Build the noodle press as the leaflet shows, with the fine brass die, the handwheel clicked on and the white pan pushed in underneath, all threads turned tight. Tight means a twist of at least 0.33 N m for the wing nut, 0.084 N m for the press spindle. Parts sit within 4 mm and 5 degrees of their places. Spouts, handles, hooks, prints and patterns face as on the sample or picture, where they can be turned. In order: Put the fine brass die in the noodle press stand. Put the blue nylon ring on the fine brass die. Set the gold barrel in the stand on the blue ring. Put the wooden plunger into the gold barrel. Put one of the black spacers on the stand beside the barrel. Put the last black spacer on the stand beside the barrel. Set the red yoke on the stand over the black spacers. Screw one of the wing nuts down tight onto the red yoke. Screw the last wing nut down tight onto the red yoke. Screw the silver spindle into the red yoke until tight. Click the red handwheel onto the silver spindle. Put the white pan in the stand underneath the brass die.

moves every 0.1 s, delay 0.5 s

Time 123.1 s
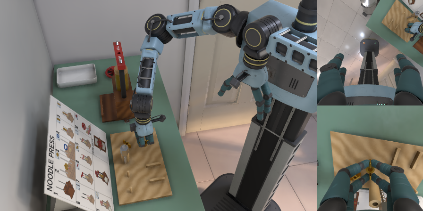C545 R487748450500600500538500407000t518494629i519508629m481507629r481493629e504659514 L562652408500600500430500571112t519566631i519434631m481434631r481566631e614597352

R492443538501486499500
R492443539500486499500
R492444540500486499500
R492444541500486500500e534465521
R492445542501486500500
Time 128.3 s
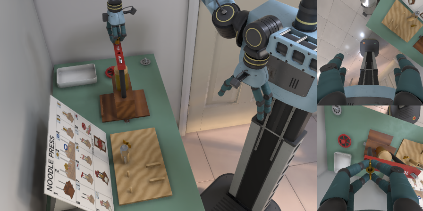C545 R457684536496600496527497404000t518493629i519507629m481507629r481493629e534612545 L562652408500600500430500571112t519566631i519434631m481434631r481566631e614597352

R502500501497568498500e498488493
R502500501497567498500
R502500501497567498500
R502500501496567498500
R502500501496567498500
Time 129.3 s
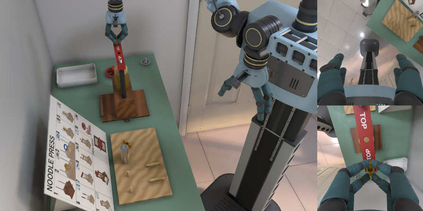C545 R457684537495600497401496512000t518493629i519507629m481507629r481494629e533604541 L562652408500600500430500571112t519566631i519434631m481434631r481566631e614597352

R502500500496567499500e494486486
R502500500496567499500
R502500500496567499500e496492491
R502500500496568499500e499499498
R502500500497568499500e500500500
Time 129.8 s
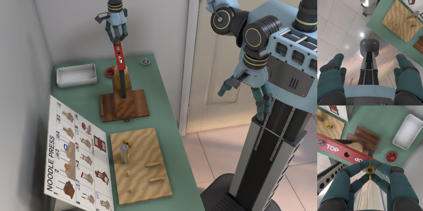C545 R457684536497600497446501584000t518493629i519507629m481507629r481493629e531599537 L562652408500600500430500571112t519566631i519434631m481434631r481566631e614597352

R502500501497567498500e499500500
R502500500497564498500t500520488i500468476m500467475r500532476
R502500500498546499500t500507497i500488494m500487494r500512494
Rt500499500i500501500m500501500r500499500
Rt500497500i500503500m500503500r500497500
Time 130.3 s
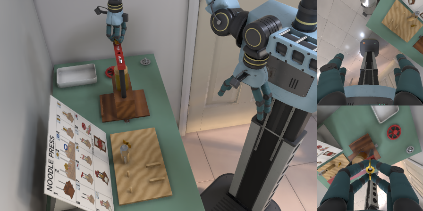C545 R457684536496600496549505587000t518493629i519507629m481507629r481493629e529595533 L562652408500600500430500571112t519566631i519434631m481434631r481566631e614597352

R501500500t500496500i500505500m500505500r500496500
Rt500484500i500518501m500517500r500483500
Rt500483501i500516502m500517501r500483501
Rt500488501m500512501r500488501
Rt500496501m500505501
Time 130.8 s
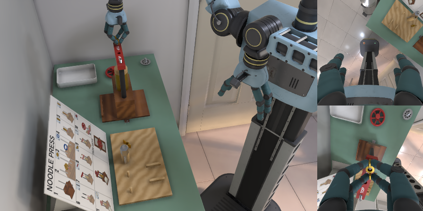C545 R457684536495600496590506544003t518490630i519509629m481510630r481490630e528594531 L562652408500600500430500571112t519566631i519434631m481434631r481566631e614597352

hold
hold
Ri500501500r500499500
hold
hold
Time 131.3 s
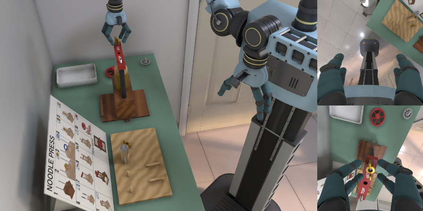C545 R457685536495600496589506544035t518473631i519525631m481525630r481475631e528594531 L562652408500600500430500571112t519566631i519434631m481434631r481566631e614597352

R502499500501478501500
R502499500502456502500
R502499500503439502500
R502498501503434503500
R502499500503433503500
R502499500503433503500
R502499500503433503500
R501499500503433503500
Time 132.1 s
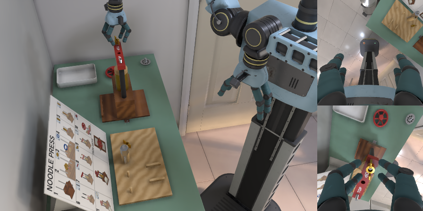C545 R457685536496600496579506561037t518473631i519526631m481526631r481474631e529595533 L562652408500600500430500571112t519566631i519434631m481434631r481566631e614597352

R501498500503432503500
R501499500503432503500e501511506
R502499500503432503500
R502499500503433503500
R502498500503433503500
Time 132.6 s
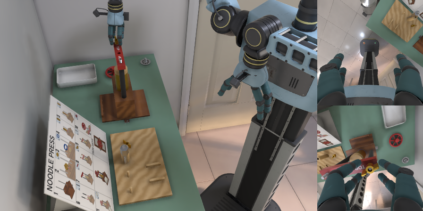C545 R457684536495600496494504600037t518473631i519526631m481526631r481474631e532601539 L562652408500600500430500571112t519566631i519434631m481434631r481566631e614597352

R501499500503433503500
R501499500503432503500
R502499500503432502500
R502499500503432503500
R502499500504433503500
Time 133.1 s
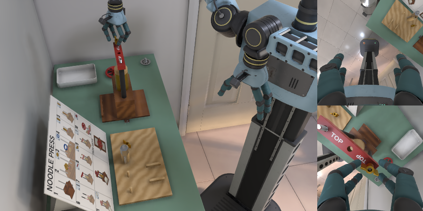C545 R457684537495600496409497541037t518473631i519526631m481526631r481474631e534607543 L562652408500600500430500571112t519566631i519434631m481434631r481566631e614597352

R501499499503433503500
R502498500503433503500
R501498500503432503500
R502499500503432503500
R501499500503432503500
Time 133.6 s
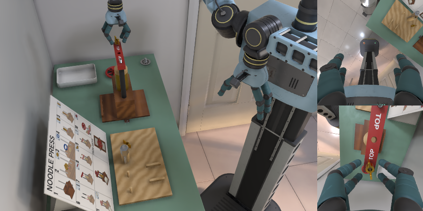C545 R457684537496600496411494455037t518473631i519526631m481526631r481474631e534611545 L562652408500600500430500571112t519566631i519434631m481434631r481566631e614597352

R502499500503432503500
R502499500504433503500
R502499500504433503500
R502499500503433503500
R502498500503436503500
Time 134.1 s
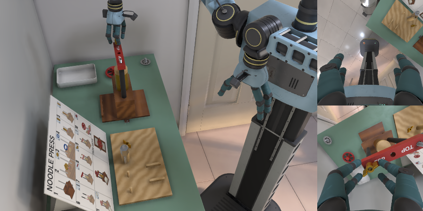C545 R457684536496600495489495401037t518473631i519526631m481526631r481474631e535615546 L562652408500600500430500571112t519566631i519434631m481434631r481566631e614597352

R501498500502454502500
R501499500501475501500
hold
Rt500506500i500494500m500494500r500506500
Rt500504499i500495499m500495499r500505499
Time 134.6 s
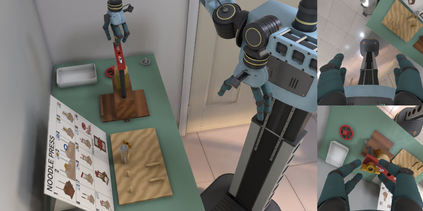C545 R457684537496600496582501443037t518473631i519526631m481526631r481474631e535618548 L562652408500600500430500571112t519566631i519434631m481434631r481566631e614597352

Rt500515495i500478493m500479493r500522493
Rt500524489i500464481m500463481r500536481
Rt500524488i500466480m500462479r500534480
Rt500516494i500488494m500472487r500512494
Rt499514495i500504504m500475489r500493506
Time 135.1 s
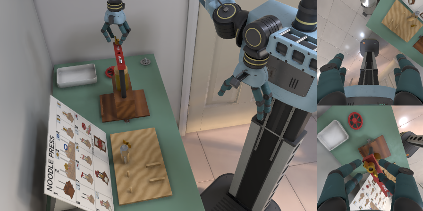C545 R457684537496600496596503471034t518475631i519525631m481525631r481475631e535619548 L562652408500600500430500571112t519566631i519434631m481434631r481566631e614597352

Rt499518493i500501502m500470485r500495505
Rt498521491i500495498m500466481r500502500
Rt498524488i500489492m500462477r500511492
Rt498526486i500486489m500459473r500514489
R502498501500512500500t499528485i500485488m500457470
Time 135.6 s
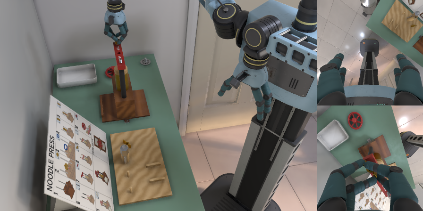C545 R457684536496600496596503471000t520481629i519497620m481520630r481507618e535619548 L562652408500600500430500571112t519566631i519434631m481434631r481566631e614597352

R502498501499534499500i500487490r500508494
R502498501498555498500
R502498501497567498500
R502498501497571497500
R502498500497571497500
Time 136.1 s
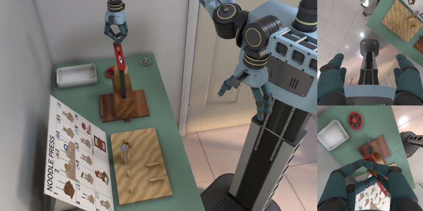C545 R457684536496600496596503471000t520482629i519496620m481519630r481507618e535619548 L562652408500600500430500571112t519566631i519434631m481434631r481566631e614597352

R502498500497572497500
R502498500497571498500
R502498500496571498500
R502498500496571498500
R501498500496571498500e497490495
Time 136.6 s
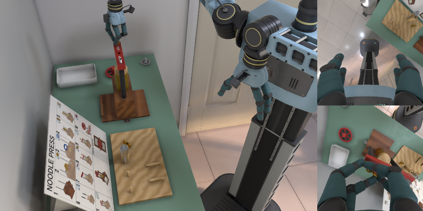C545 R457684536496600496545499411000t520482629i519495620m481519630r481507619e535616547 L562652408500600500430500571112t519566631i519434631m481434631r481566631e614597352

R501498500496571497500
R501498500496571497500
R501498500496571498500
R501498500497571498500t498528485i501488490m501458469r501508494
R501498500497571498500i501489491m501458470r501508495
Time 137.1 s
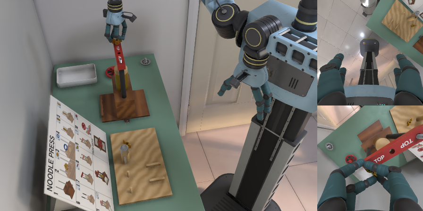C545 R457684537496600497455495411000t520482629i519495620m481519630r481507619e535613546 L562652408500600500430500571112t519566631i519434631m481434631r481566631e614597352

R501498500496571497500i501489492m501458470r501508495
R501498500496571497500i501490492m501458469r501508494
R501499500496571497500i502491493m501458469r501508495e495487491
R501499500496571498500i502491493m501458469r501507495
R501499500496572498500i502491493m502458470r501507495
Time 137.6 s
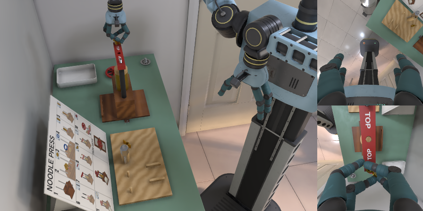C545 R457684537496600497400496503000t520482629i519494620m481518630r481507619e533608543 L562652408500600500430500571112t519566631i519434631m481434631r481566631e614597352

R500499500496572498500i502491493m502458470r501507495
R500499500496571498500i502492494m502458470r502507496
R500499500496571498500i502492494m502458470r502507496
R500499500496571498500i502492494m502458470r502507496
R500499500496571499500i502492494m502458470r502507496e494486486
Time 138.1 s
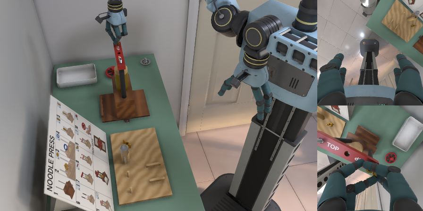C545 R457684537496600497452501588000t520481629i519493619m481518629r481507618e532603540 L562652408500600500430500571112t519566631i519434631m481434631r481566631e614597352

R500499500496571499500i502492494m502458470r502507496
R500499500497571499500t497528485i502492494m502458469r502507495
R500499501497559499500t499515494i501496497m501476488r501504498
R500499501498537500500t501500500i500500501m500499500r500500499
Rt500498500i500502500m500502500r500498500
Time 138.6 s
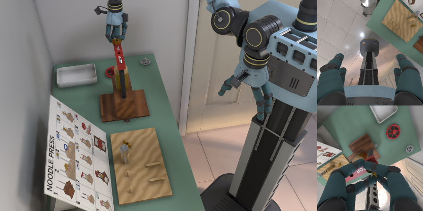C545 R457684536497600497542504591000t520481629i519493619m481518629r481507619e530599536 L562652408500600500430500571112t519566631i519434631m481434631r481566631e614597352

R501499501500505500500t500496500i500504501m500503500r500495501
Rt499493501i500517506m500505500r500483507
Rt499492501i500525509m500505500r500477509
R502499500t499497501i500524508m500506500r500477509
Ri500517506m500504501r500482507
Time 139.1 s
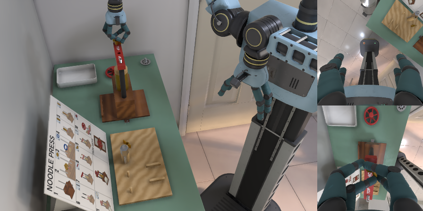C545 R457684536496600496597505523000t520481629i519494619m481520630r481507619e527594531 L562652408500600500430500571112t519566631i519434631m481434631r481566631e614597352

Ri500510503m500499501r500488504
Ri500506502r500493502
Rr500496501
hold
hold
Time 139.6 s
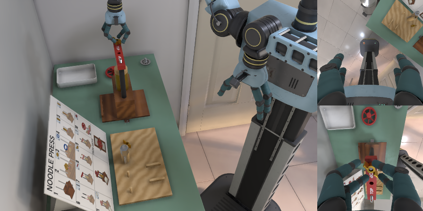C545 R457684537496600496598505518029t519473630i519518628m481528630r481484628e527594530 L562652408500600500430500571112t519566631i519434631m481434631r481566631e614597352

R502499500501479501500i500501500r500499500
R502499500502458502500r500499500
R502499500502441503500
R502499500503436503500e505512513
R502499500503435503500
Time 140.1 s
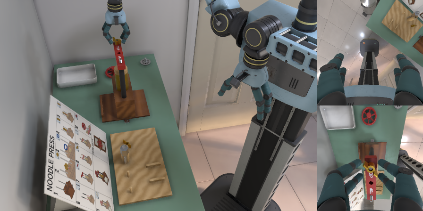C545 R457684536496600496598505519035t519474630i519525631m481527631r481475631e527594530 L562652408500600500430500571112t519566631i519434631m481434631r481566631e614597352

R502499500503435503500
R501499500503436503500
R501499500503436503500
R502499500503435503500
R502499500503435502500
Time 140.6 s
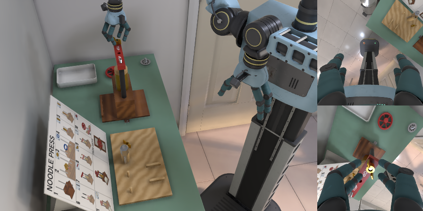C545 R457684537496600496559506581036t519474630i519526631m481527631r481474631e530598535 L562652408500600500430500571112t519566631i519434631m481434631r481566631e614597352

R502499500503435503500e502510507
R502499500503436503500
R502499500503436503500
R502499500503435502500
R502499500503435502500
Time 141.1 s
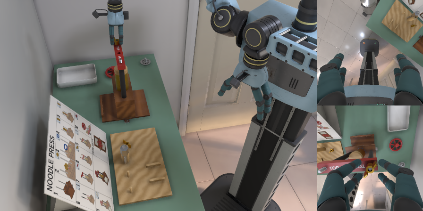C545 R457684537495600496478503598036t519474630i519526631m481527631r481474631e532602539 L562652408500600500430500571112t519566631i519434631m481434631r481566631e614597352

R501499500503435503500
R501499500503435503500
R502500500503439503500
R502499500502456501500
hold
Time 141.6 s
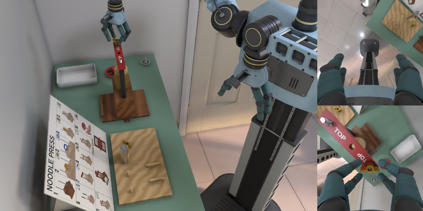C545 R457684537496600496405497530036t519474630i519526631m481527631r481474631e533607543 L562652408500600500430500571112t519566631i519434631m481434631r481566631e614597352

R502499500
Rt499505501i500495500m500494500r500506500
Rt499504501i500497500m500496500r500503500
Rt500509498i500485496m500485496r500515496
Rt500504500i500496500m500495500r500504500
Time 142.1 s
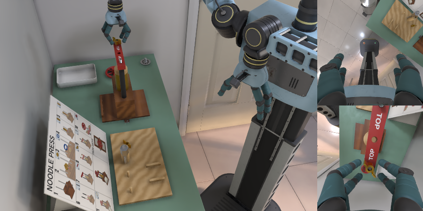C545 R457684537496600496409494459036t519474630i519526631m481527631r481474631e534611545 L562652408500600500430500571112t519566631i519434631m481434631r481566631e614597352

Ri500497501m500499501r500503501
Rt500498501i500499502m500503501r500501502
Rt500510496i500487495m500484494r500514495
Rt500524489i500468482m500465481r500533482
R501499500500503500500t500533481i500459468m500454466r500541467
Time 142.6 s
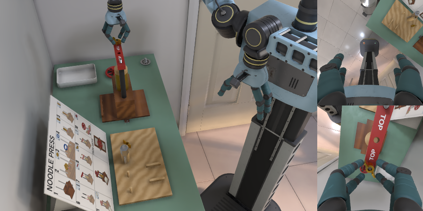C545 R457684537496600496410495456020t519480630i519517629m481519630r481484629e534611545 L562652408500600500430500571112t519566631i519434631m481434631r481566631e614597352

R502498500499521500500t500524486i500468475m500463472r500533473
R502498500498541499500t500522487r500533473
R502498500497557498500i500469475m500465473
R502498500497563498500
R502498500497565498500r500533472e496488493
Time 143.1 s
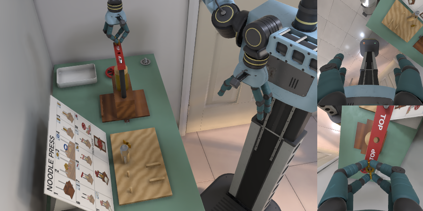C545 R457685537496600496410495456000t519490627i519505626m481509628r481494627e534611545 L562652408500600500430500571112t519566631i519434631m481434631r481566631e614597352

R502498500497565498500
R501498499497565498500
R501498499496565498500
R501498500496565498500
R501498500496565498500
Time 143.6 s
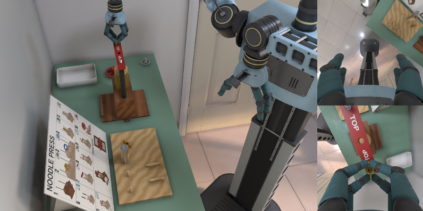C545 R457685537496600496402496519000t518490627i519505626m481509628r481494627e534609544 L562652408500600500430500571112t519566631i519434631m481434631r481566631e614597352

R501498500497565498500
R501498500497565498500
R501498500497566499500e495487489
R501498500497566499500i500469474m500466474r500533471
R501498500497565499500
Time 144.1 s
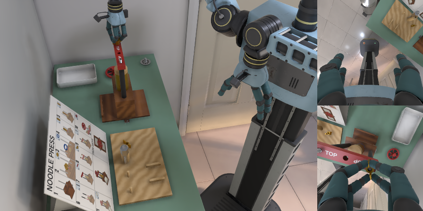C545 R457685537496600497467502594000t518490627i519505626m481509628r481494627e532603540 L562652408500600500430500571112t519566631i519434631m481434631r481566631e614597352

R500498500497565498500
R500498500497565498500e492487484
R500498500497562498500t500517491i500475481m500472482r500527479
R500498501498544499500t500506497i500491495m500490495r500510494
Rt500499500i500501500m500501500r500499500
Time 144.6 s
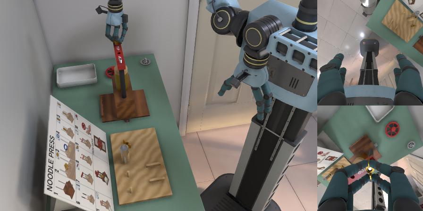C545 R458685536496600496550505586000t518490627i519505626m481509628r481494627e530599537 L562652408500600500430500571112t519566631i519434631m481434631r481566631e614597352

R501498501499508500500t500497500i500503500m500503500r500497500
Rt500495500i500504500m500504499r500495500
Rt500487502i500516503m500511501r500484503
Rt500488503i500518504m500514502r500484503
Ri500514503m500510502r500487503
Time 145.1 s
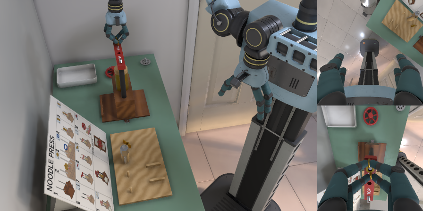C545 R457685536496600497598505521000t518490627i519506626m481510628r481494627e527594531 L562652408500600500430500571112t519566631i519434631m481434631r481566631e614597352

Ri500507502r500493502
Rt500498501i500503501m500502501r500496501
hold
hold
hold
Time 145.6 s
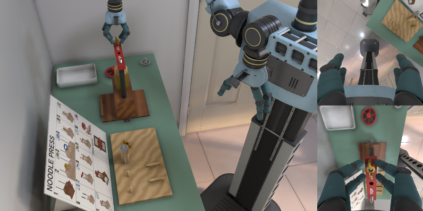C545 R457684537496600496598505518031t518476630i519523630m481524630r481478630e527593530 L562652408500600500430500571112t519566631i519434631m481434631r481566631e614597352

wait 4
R502499500501477501500
R502499500502455502500
R502499500503437503500
R502499500503431503500
R502499500503430503500
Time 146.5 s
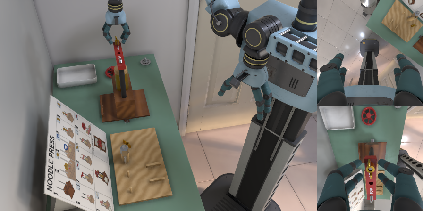C545 R457684536496600496598505518036t518474631i519526631m481526631r481474631e527594530 L562652408500600500430500571112t519566631i519434631m481434631r481566631e614597352

R502499500503430503500e504513512
R502499500503430503500
R502499500503430503500
R502500499503429503500
R501499500503430503500
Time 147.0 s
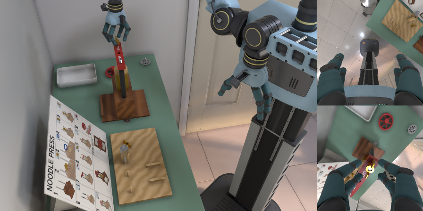C545 R457684537496600496563506578036t518474631i519526631m481526631r481474631e530597535 L562652408500600500430500571112t519566631i519434631m481434631r481566631e614597352

R502499500503430503500
R502499500503430503500
R502499500503429503500
R501499499503429503500
R501499500503430503500
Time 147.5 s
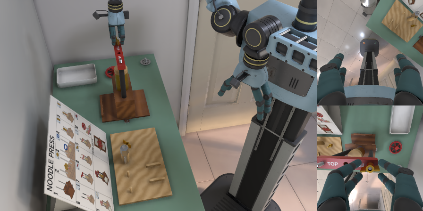C545 R457684536496600496466502594036t518474631i519526631m481526631r481474631e532603540 L562652408500600500430500571112t519566631i519434631m481434631r481566631e614597352

R502499500503430503500
R502499500503430503500
R502499500503430503500
R502499500503430503500
R502499500503430503500
